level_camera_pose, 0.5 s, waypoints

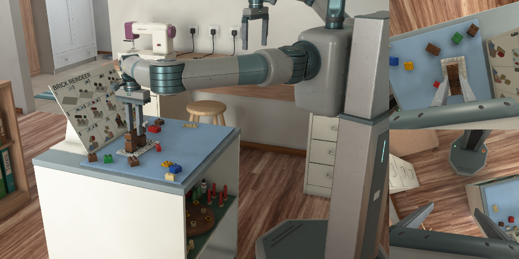R 269 355 1970, 0 100 0, -72 0 -70, 128. L -236 596 1529, 0 100 0, -87 0 49, 30. Camera 685, -1 36 93, 100 2 0
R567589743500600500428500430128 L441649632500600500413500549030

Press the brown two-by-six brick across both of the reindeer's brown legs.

L441654633500600500413500549000
